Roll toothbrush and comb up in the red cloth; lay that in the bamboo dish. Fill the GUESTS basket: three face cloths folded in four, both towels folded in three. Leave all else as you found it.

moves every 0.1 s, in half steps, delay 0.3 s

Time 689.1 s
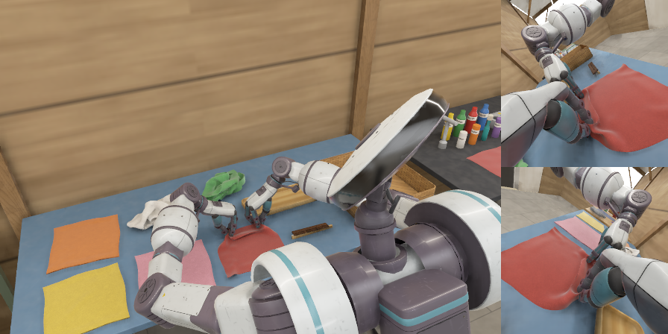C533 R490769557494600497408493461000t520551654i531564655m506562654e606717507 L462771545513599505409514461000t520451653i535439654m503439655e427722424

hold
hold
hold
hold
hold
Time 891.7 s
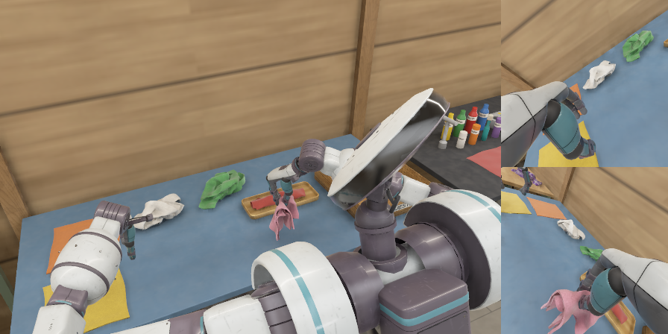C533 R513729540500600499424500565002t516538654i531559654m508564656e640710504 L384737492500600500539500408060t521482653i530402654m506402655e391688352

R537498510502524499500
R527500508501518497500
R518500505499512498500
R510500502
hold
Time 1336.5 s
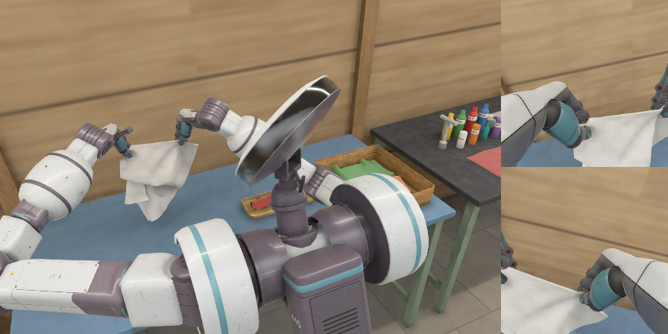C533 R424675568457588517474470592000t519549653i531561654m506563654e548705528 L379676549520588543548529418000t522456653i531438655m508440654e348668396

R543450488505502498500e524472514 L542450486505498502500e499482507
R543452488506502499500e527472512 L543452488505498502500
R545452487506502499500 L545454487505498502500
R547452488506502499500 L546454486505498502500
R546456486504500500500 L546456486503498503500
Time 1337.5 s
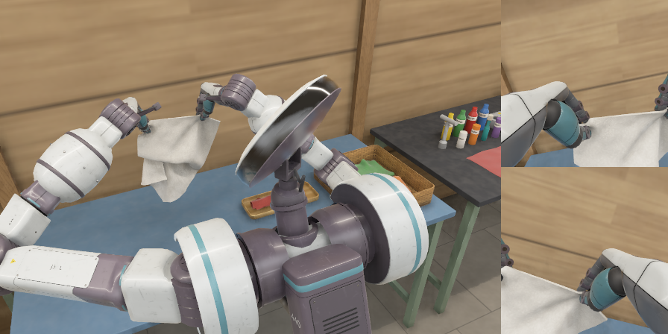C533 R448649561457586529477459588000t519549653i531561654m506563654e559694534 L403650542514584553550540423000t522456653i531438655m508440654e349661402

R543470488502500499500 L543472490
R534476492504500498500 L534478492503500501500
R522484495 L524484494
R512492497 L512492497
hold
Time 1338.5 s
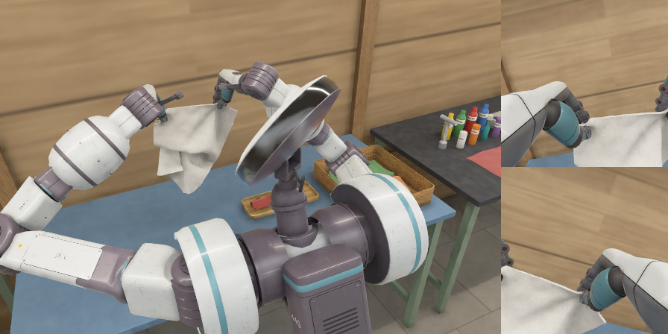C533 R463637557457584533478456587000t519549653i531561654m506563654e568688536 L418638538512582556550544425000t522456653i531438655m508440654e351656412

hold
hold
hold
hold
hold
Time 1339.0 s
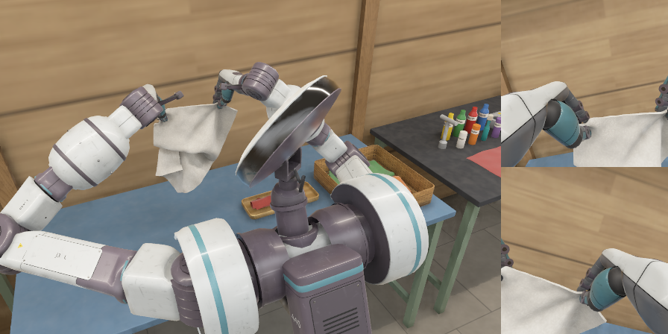C533 R463637557456584533479455587000t519549653i531561654m506563654e568689536 L418638538512582556550544425000t522456653i531438655m508440654e351656412

hold
hold
hold
hold
hold
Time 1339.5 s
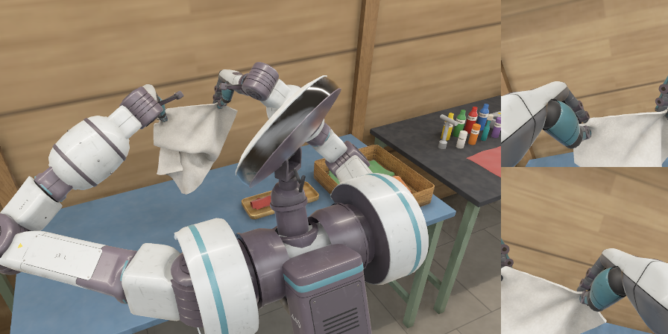C533 R463637557456584533479455587000t519549653i531561654m506563654e568689536 L418638538512582556550544425000t522456653i531438655m508440654e351656412

hold
hold
hold
hold
hold
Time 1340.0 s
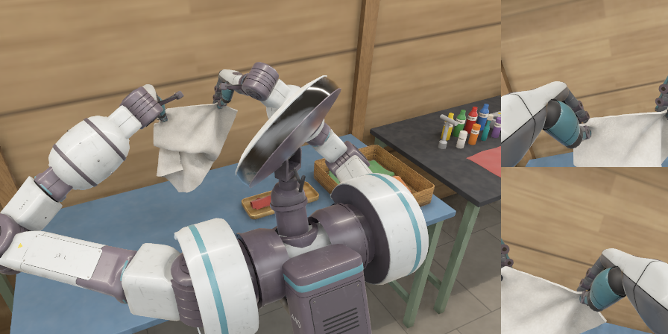C533 R463637557456584533479455587000t519549653i531561654m506563654e568689536 L418638538512582556550544425000t522456653i531438655m508440654e351656412

hold
hold
hold
hold
hold
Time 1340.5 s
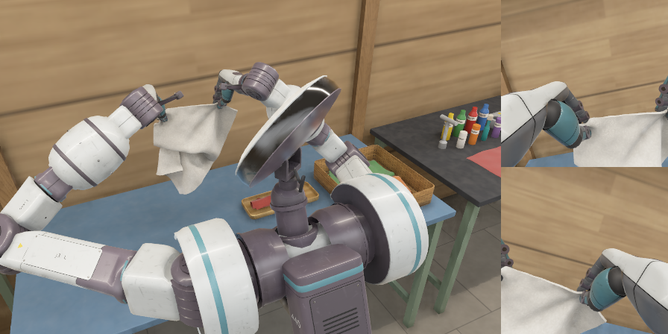C533 R463637557456584533479455587000t519549653i531561654m506563654e568689536 L418638538512582556550544425000t522456653i531438655m508440654e351656412

hold
hold
hold
hold
hold
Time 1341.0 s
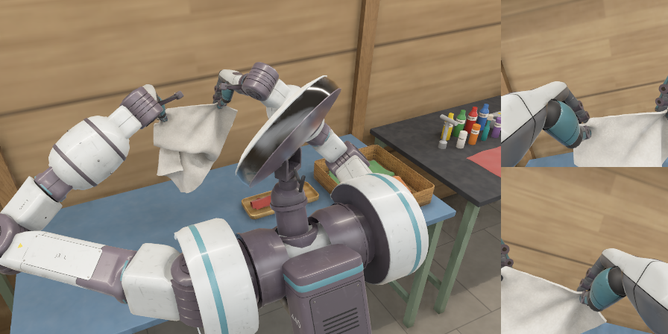C533 R463637557456584533479455587000t519549653i531561654m506563654e568689536 L418638538512582556550544425000t522456653i531438655m508440654e351656412

hold
hold
hold
hold
hold
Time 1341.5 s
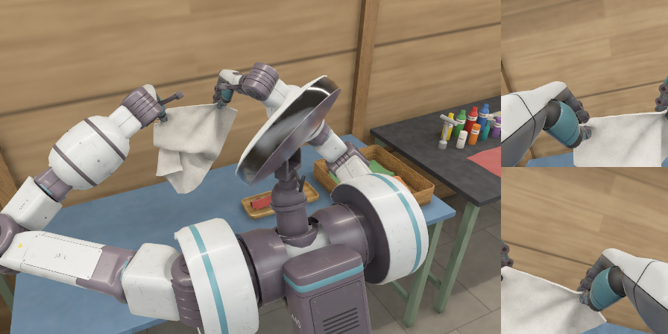C533 R463637557456584533479455587000t519549653i531561654m506563654e568689536 L418638538512582556550544425000t522456653i531438655m508440654e351656412

hold
hold
hold
hold
Li498501499
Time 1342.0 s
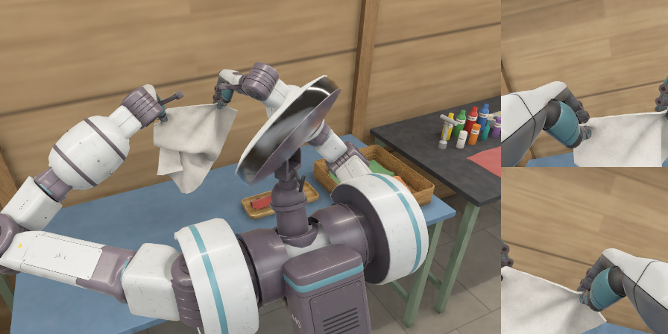C533 R463637557456584533479455587000t519549653i531561654m506563654e568689536 L418638538512582556550544425000t522456653i531438655m508440654e351656412

Li498492501
Li498492501
Li499492501
Li500492501
Li500492500
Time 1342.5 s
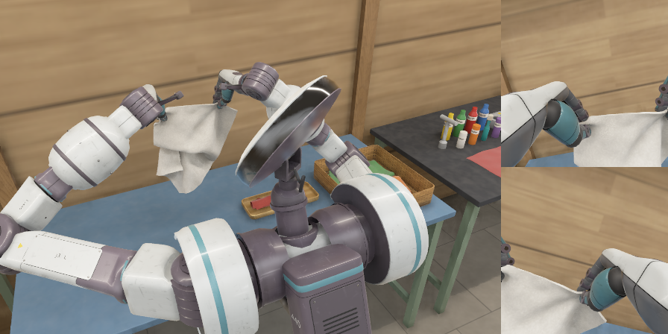C533 R463637557456584533479455587000t519549653i531561654m506563654e568689536 L418638538512582556550544425000t523451652i530431656m508437655e351656412

Li500492500
Lt499479490i500492500
Li500497499
hold
Li500503498
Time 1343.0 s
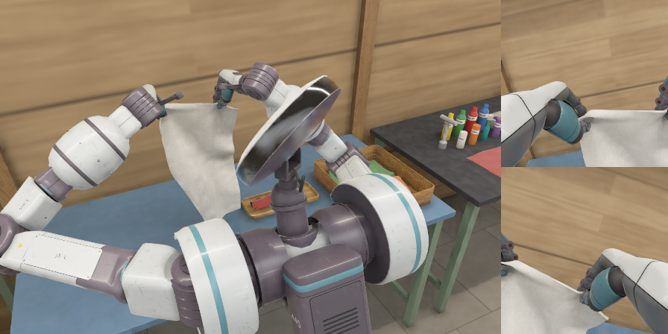C533 R463637557456584533479455587000t519549653i531561654m506563654e568689536 L418639538512582556550544425000t528441648i530417657m508436656e351656412

Li500503499
Li500503499
hold
hold
hold
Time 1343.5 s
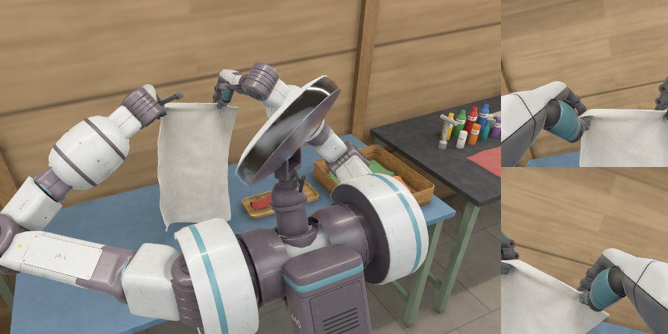C533 R463637557456584533479455587000t519549653i531561654m506563654e568689536 L418638538512582556550544425000t529438647i530415655m508436656e351656412

hold
hold
hold
hold
hold
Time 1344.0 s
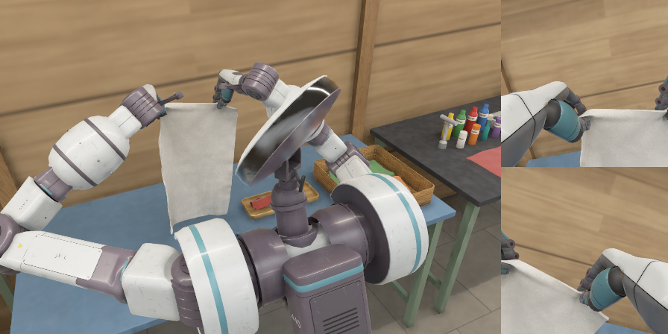C533 R463637557456584533479455587000t519549653i531561654m506563654e568689536 L418638538512582556550544425000t529438647i530416655m508436656e351656412

hold
hold
hold
hold
hold
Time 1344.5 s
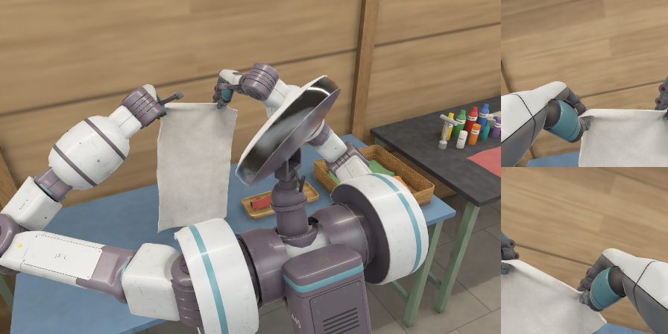C533 R463637557456584533479455587000t519549653i531561654m506563654e568689536 L418638538512582556550544425000t529438647i530416655m508436656e351656412

hold
hold
hold
hold
hold
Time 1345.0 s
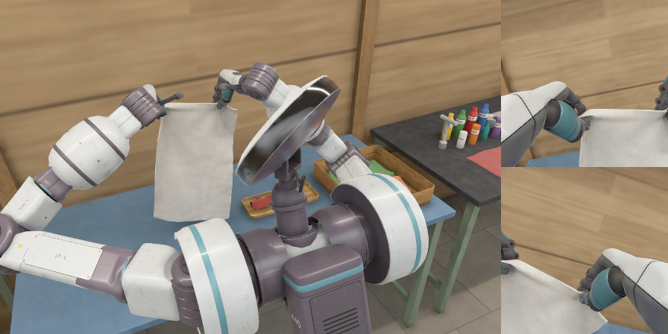C533 R463637557456584533479455587000t519549653i531561654m506563654e568689536 L418638538512582556550544425000t529438647i530416655m508436656e351656412

hold
hold
hold
hold
hold
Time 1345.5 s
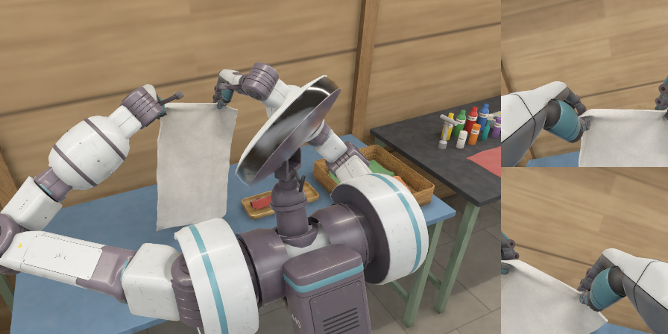C533 R463637557456584533479455587000t519549653i531561654m506563654e568689536 L418638538512582556550544425000t529438647i530416655m508436656e351656412

hold
hold
hold
hold
hold
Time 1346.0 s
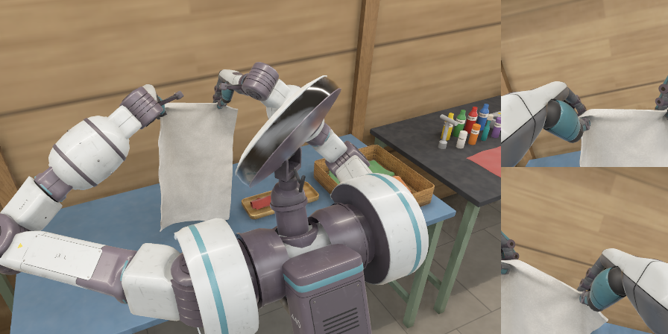C533 R463637557456584533479455587000t519549653i531561654m506563654e568689536 L418638538512582556550544425000t529438647i530416655m508436656e351656412

hold
hold
hold
hold
hold
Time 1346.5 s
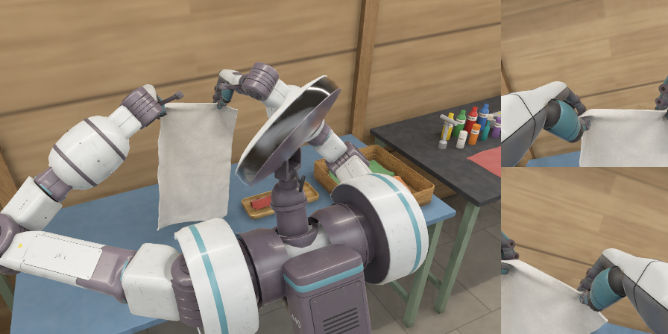C533 R463637557456584533479455587000t519549653i531561654m506563654e568689536 L418638538512582556550544425000t529438647i530416655m508436656e351656412

hold
hold
hold
Lt493512505i500504499m497501499
Lt493516506i500507499
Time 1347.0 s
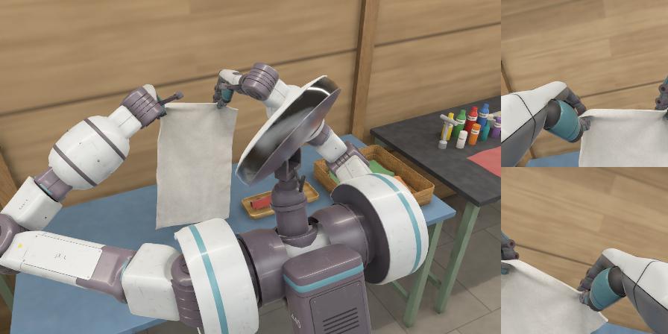C533 R463637557456584533479455587000t519549653i531561654m506563654e568689536 L418638538512582556550544425000t529438647i530416655m508436656e351656412

hold
Li500505500
Li500504500
Li500504500
Li500505500
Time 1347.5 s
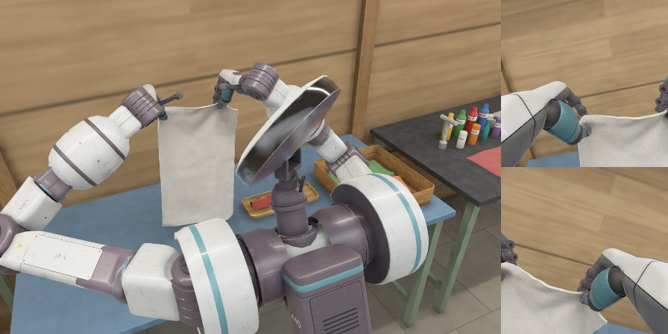C533 R463637557456584533479455587000t519549653i531561654m506563654e568689536 L418638538512582556550544425003t523453653i530422654m505437655e351656412

Li500504500
Li500505500
Li500505500
Li500505500
Li500505500
